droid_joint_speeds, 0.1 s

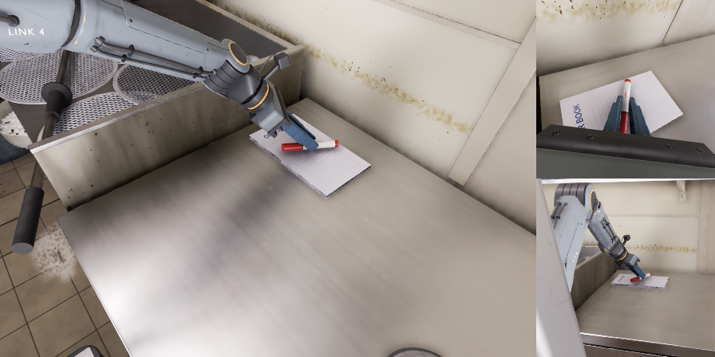R joints -6 48 75 126 -32 79, 933 -24 36, 59 -37 -72, -52 -85 1, 16. Torso joints 566. Camera 441 -428 545, 47 52 -71, 76 -65 3

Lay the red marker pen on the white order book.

[0.00, 0.04, -0.02, -0.02, 0.01, 0.03, 0.99, 0.000]
